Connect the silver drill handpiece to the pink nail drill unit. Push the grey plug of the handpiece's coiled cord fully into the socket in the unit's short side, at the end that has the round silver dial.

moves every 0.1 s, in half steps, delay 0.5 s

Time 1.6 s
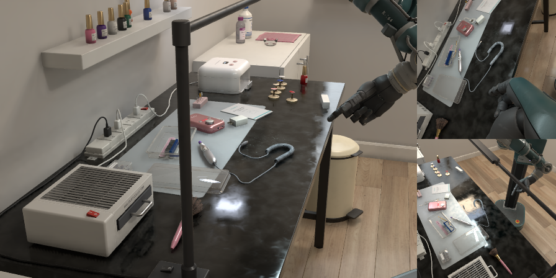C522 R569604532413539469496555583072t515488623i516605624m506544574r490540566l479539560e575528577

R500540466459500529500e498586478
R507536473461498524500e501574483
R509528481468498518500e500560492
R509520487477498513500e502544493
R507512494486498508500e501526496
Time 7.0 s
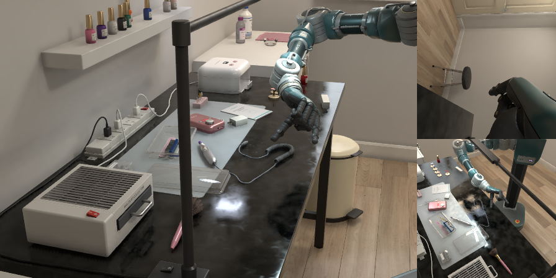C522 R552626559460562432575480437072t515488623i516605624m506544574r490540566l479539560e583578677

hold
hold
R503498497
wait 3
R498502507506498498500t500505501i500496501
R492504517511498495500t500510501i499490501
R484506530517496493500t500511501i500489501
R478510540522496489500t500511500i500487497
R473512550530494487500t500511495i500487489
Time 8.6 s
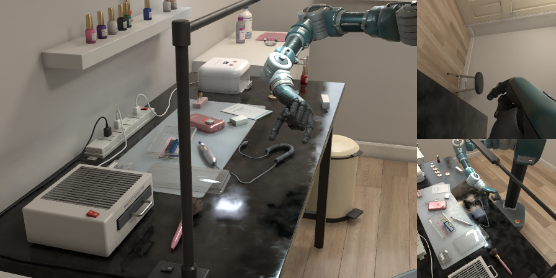C522 R549628566466572440576483437053t515500624i515592625m506544574r490540566l479539560e583576678

R468516562537492485500t501506499i501495500
R468516560535492485500t500501500i500497500
R469518557535494483500t500499500i500497500
R469520557535494483500t500501500
R470522555535492485500t500504500
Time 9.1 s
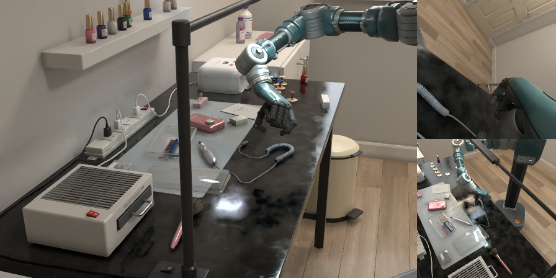C522 R540634584482591464579491439026t516517607i517572608m506544574r490540566l479539560e579575674

R473522550535492485500t500501500
R474524547535492485500t500505498i501493498m500500499r500501499l500500499e466504441
R475526543535492485500t500501500i500499500m501500500r500501500e469506436
R481524535531492486500t501505499i501496499m500500499r500500499e470512436
R487520525526494490500t500500501i499503501m500500501r500500501
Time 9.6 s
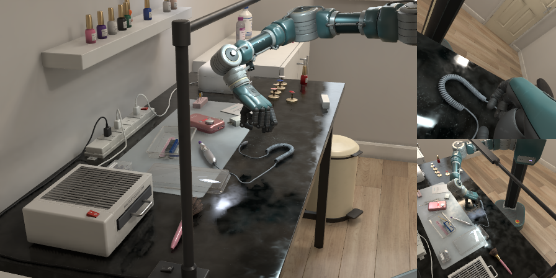C522 R530640603499600497582499443017t517523607i517567608m506544574r490540566l479539560e570576662

R492514517519496494500l500500501
R497510511513496496500
Ri500501500
hold
hold
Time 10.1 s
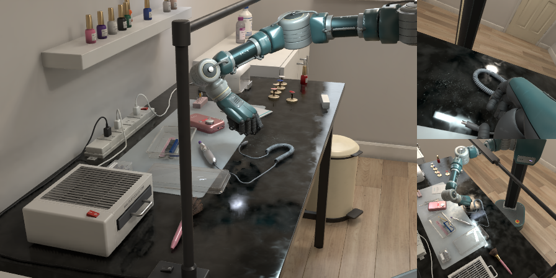C522 R524647616512595527586504450010t517528606i518564607m506543574r490540566l479539559e562578647

R504508499
R506518498
R508522498
R508522498
R508522498
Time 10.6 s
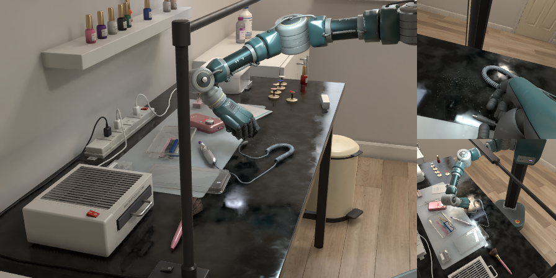C522 R522649618514593535588505452012t517527607i517566608m506543574r490540567l479539560e561579644

R506518498
R504512499
R502508499
R502504499
hold
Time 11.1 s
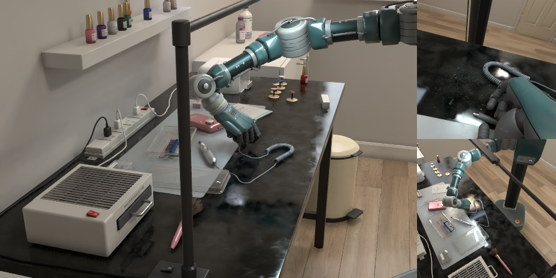C522 R523654618514593535587505452013t517527607i517566608m506543574r490540567l479539560e561581643

hold
Rt500505500i500495500
hold
hold
Ri500495500
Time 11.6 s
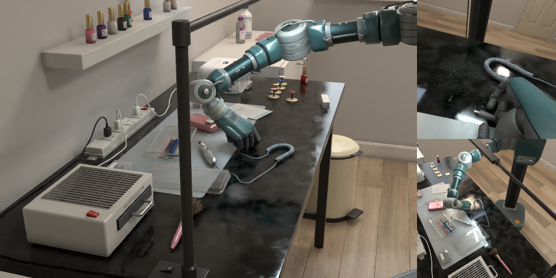C522 R523657618514593535588505452013t517527607i517566608m506543574r490540567l479539560e561583642

Rt500502500i500495500
hold
Rt500503500i500495500
Rt500503500i500495500
Rt500503500i500495500
Rt500500499i500499500
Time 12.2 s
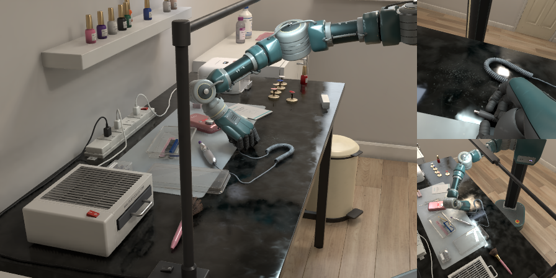C522 R523657618514593535587505452005t517532607i518560608m506543574r490540567l479539560e561583642

Rt501502498i501497497m500500499r500500499l500500499
Rt501506496i502493495m500500497r500500497l501500497
Rt501509495i502491494
Rt501507497i501494497m500500497r500500497
Rt500505498i500495498m500500497r500500497l501500497
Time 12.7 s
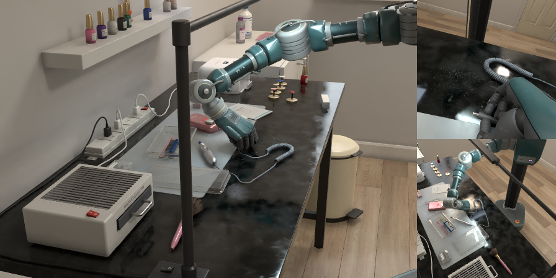C522 R523657618514593535587505452000t517534607i519555609m506543574r490540567l479539560e561583642

Rt500503499i500496499m500500497r500500497
Ri500496498m500500497r500500497
Rm500500497r500500497l500500498
Rt500504498m500500497
R504498499500498500500t501508496i502492495r500501498l500501499
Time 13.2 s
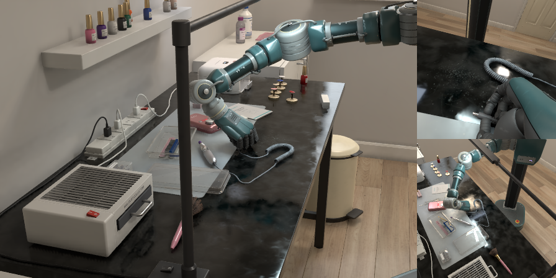C522 R523657618514593535588505452000t518535606i519554608m506543570r490540563l479539557e561583642

R504496499500496500500t501513493i503488492m500501498l500501499
R504492499500490500500t501516491i503485490m500501498
R502490501500484500500t502517490i503484489r499501498l500501499
R502486501500478500500m500501498l500501499
R503484503502472499500l500501499
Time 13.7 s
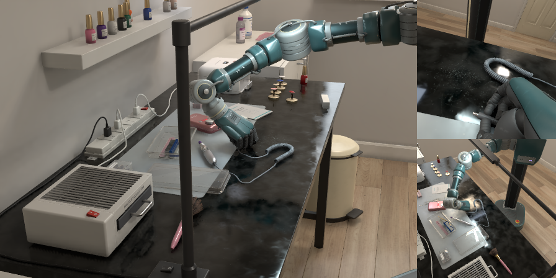C522 R524657618514593535588505452000t518535606i519554608m506543566r490540559l479539553e561583642

R504482505502466499500r500501499l500501499
R502484508502462499500
R501484510500462500500
R500486513500464500500
R499490517502464499500
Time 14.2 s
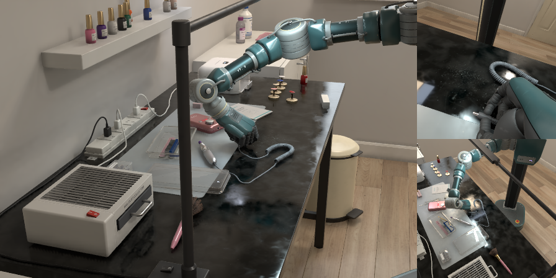C522 R523654619507593537594505468000t518535606i519554608m506545563r490541557l478541552e560581642

R497492520502462499500
R498494521502462499500
R497496524502462499500
R493498525500462500500
R491498526500462500500
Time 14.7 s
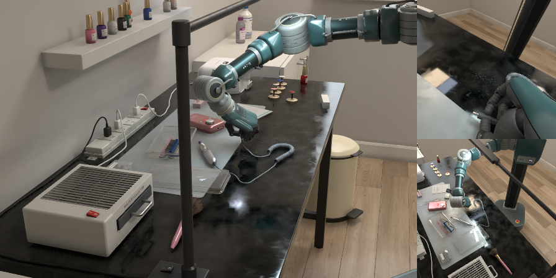C522 R522651621496592538600506498000t518535606i519554608m506545563r490542557l478542551e560578643

R492500529502462499500
R490502530502462499500
R486506531501464502500
R483506532501464502500
R483508532502466499500
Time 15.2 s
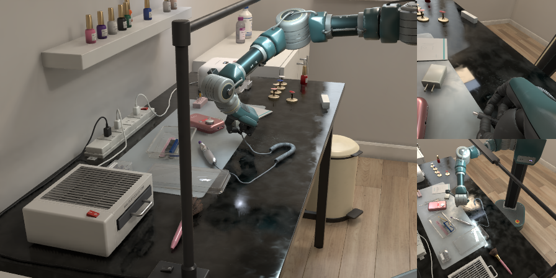C522 R520651628481592534593505537000t518535606i519554608m506545563r490542557l478542551e562575648

R483508528502470499500
R485506521500476500500
R488506516500484500500t501516491i504483488r500501499e501494504
R493504511500490500500
R497500505
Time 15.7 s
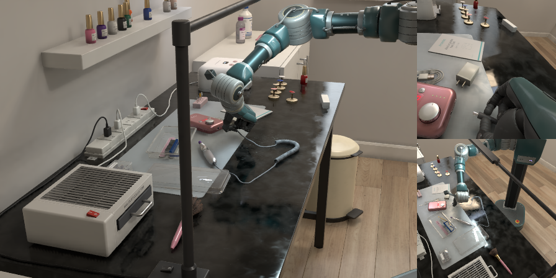C522 R515653637470592527575505566000t518535606i519554608m506545563r490542557l478542551e565573654

hold
R502498499
hold
R501498498502500501500
R497500497504500505500
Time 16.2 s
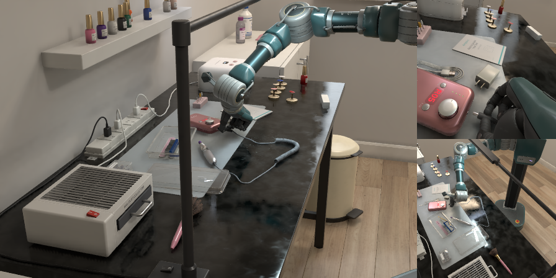C522 R511654640467592522565505576000t518535606i519554609m506545563r490543556l478542551e565572656

R495502497504500505500
R496500499
R498498501
hold
hold
hold
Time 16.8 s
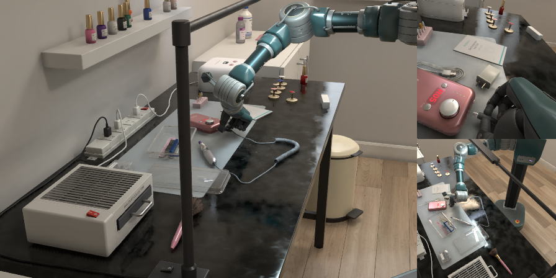C522 R510654640465591524565505576000t518535606i519554609m506545563r490543556l478542551e565573655

R501498502
hold
R501498504
R501498502
R499498502
hold
R501498502
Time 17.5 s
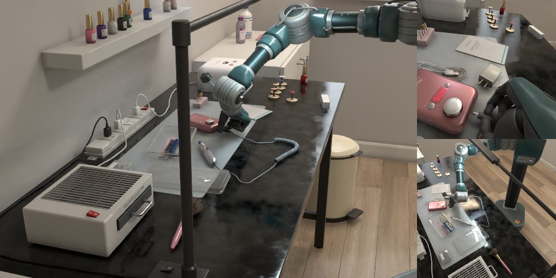C522 R509655641465590524565505576000t518535606i519554609m506545563r490543556l478542551e565573655

R501498502
hold
hold
hold
R502498499501498502500
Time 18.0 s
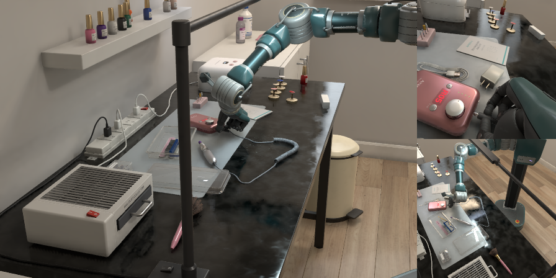C522 R509655641465591524565505576000t518535606i519554609m506545563r490543556l478542551e565573655

R500498500
hold
R500500500
R501500502497500497500i504483486
R501502502493500492500
R499504502490500488500t501518490i504482485
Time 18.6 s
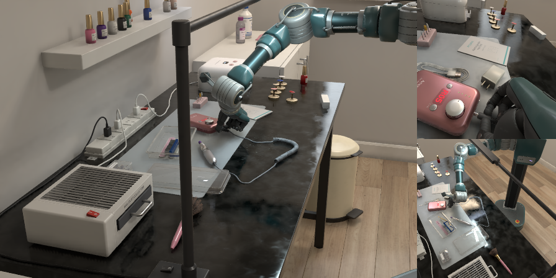C522 R509655642464590524565505576000t518535606i519554609m506545563r490543556l478542551e565573655

R497506503488500487500t502521487i505480482
R497504503488500487500t501518490i504482486l500500499
R497504505488500487500t502521488i505480483
R497504505491500490500t503524485i506477480
R497504505t504526482i506475477
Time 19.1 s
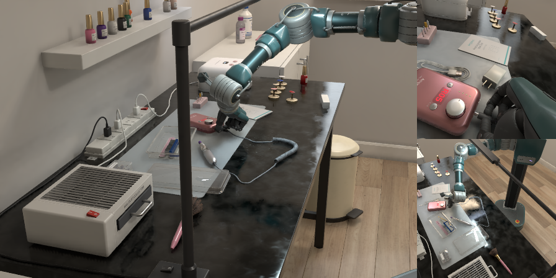C522 R508655642469593520565505576000t518536606i519553608m506545563r490543556l478542551e565573655

R497504505499500498500t505528478i507473473
Rt506531476i508472470
R503500503502500501500
R503496503503500503500
R505494503503500503500t505529476
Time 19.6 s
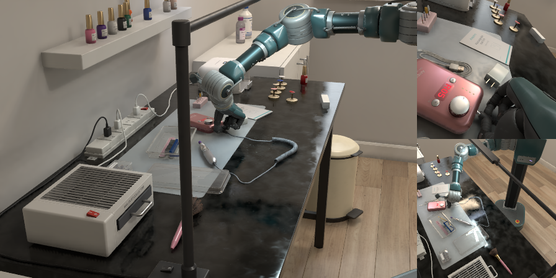C522 R507656642478597512565506576000t517536606i519553608m506545563r490543556l478542550e565574654

R506492498
Rt505525480i508471473m500500499
Rt504521484i507474477m500501498r500501498l500501499
R504496499t503518488i506476481m500501497
Rt503514491i505480485
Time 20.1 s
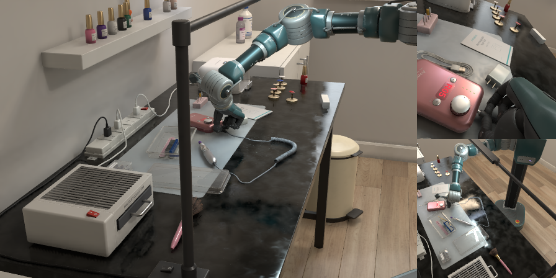C522 R507656643476596514565505576000t517539606i519555608m506545563r490543556l478542550e565573655

Rt502512493i504482487m500499500
R502494499499500498500
R502492499497498497500t502514492m500499502r500500501l501499501
R504486499493498492500
R506480498488496489500
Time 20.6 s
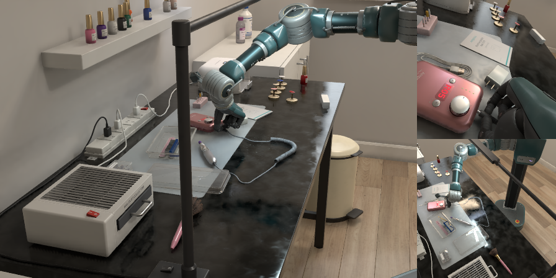C522 R507655643476596514565505576000t517538606i519554608m506546560r490544554l478543549e565573655

R508474493485496484500
R514470490482496480500
R517466489476498484500
R516464491470502490500t503517489i505480484m500500501r499500501l500500501
R515466494465504496500t503521486i505478481
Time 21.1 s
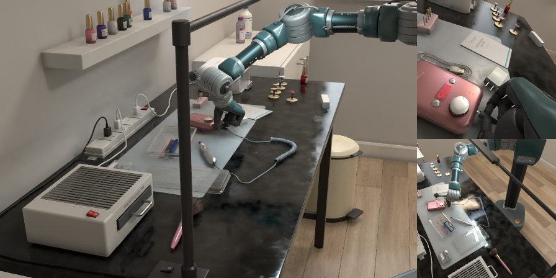C522 R508653643481598510564505576000t517537606i519554608m506545562r490544555l478542550e565573655

R509470495464508498500t504524484i506476478
R502472499465510500500t505527480i507474474
R497474505466510500500t506529477i508472471
R494476508466512500500t506530475i508471469
R492476509467514501500
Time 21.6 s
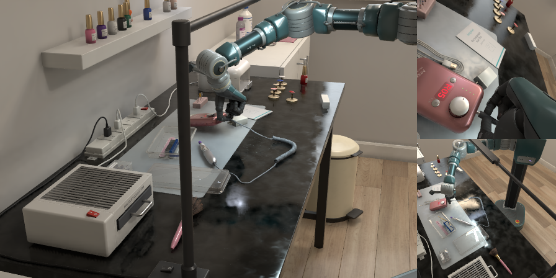C522 R511645640493599488564514575000t517537606i519554608m506545562r490543556l478542551e568570660

R491478511467514501500t506529476
R491478511467516501500
R491480511468518503500
R491482511470518503500
R489482512469518501500
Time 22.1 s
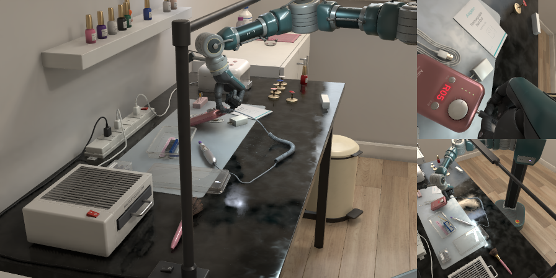C522 R510638639491589455572538559000t517538606i519555608m506545563r489543556l478542551e574569669

R489484512471518500500
R489486512471520500500
R491484511471522500500
R491486513471524500500
R489486512473524502500
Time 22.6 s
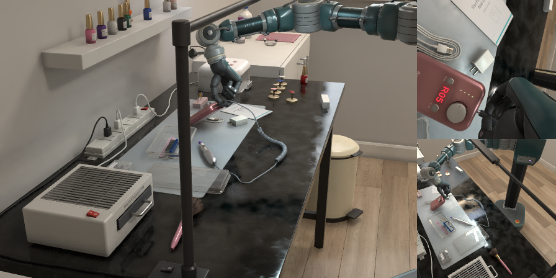C522 R506632641481571433579552533000t517539606i519555608m506545563r489543556l478542551e577570672

R489488512475524501500
R489488512475524499500
R489488512475526499500
R489488512475526499500
R489490512475526499500
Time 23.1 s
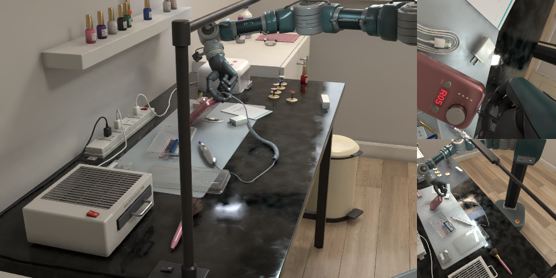C522 R502627644468553422582557505000t517539606i519556608m506545563r489543556l478542551e578572673

R489490512476526497500
R491492511480526497500
R492494509482522497500
R493496506487518498500
R495498504491514498500
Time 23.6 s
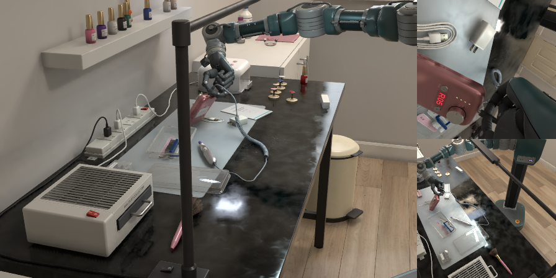C522 R497623647450535421580553473000t517539606i519556608m506545563r489543556l478542551e580574676

R501502502496508499500
R502506499
R502508499
R502510499
R501512502
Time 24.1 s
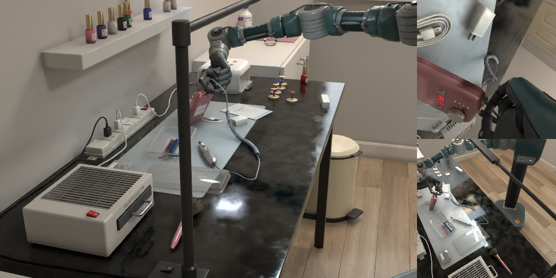C522 R493620650434523428573544448000t517539606i519556608m506545563r489543556l478542551e584575679

R501512502
R502512499
R502512499
Rt506527478
hold
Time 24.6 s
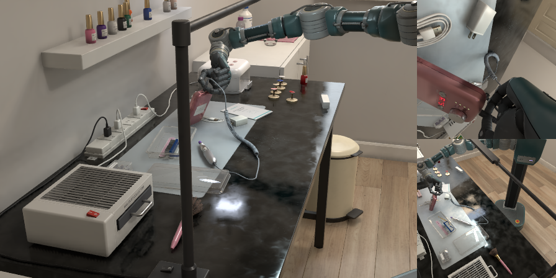C522 R493621651433522429572544446000t517539606i519556608m506545563r489543556l478542551e584576679

R504508499
R505504496
hold
R503502497
hold
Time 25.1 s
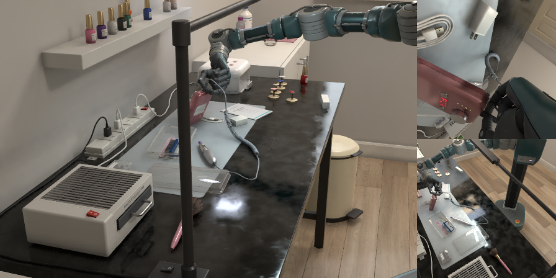C522 R493621651433522429572544446000t516540606i519556608m506545563r489543556l478542551e583577678

hold
R510506493505498503500
R516508489510494505500
R521510485515488508500
R520512484520484511500
R522514483524480510500
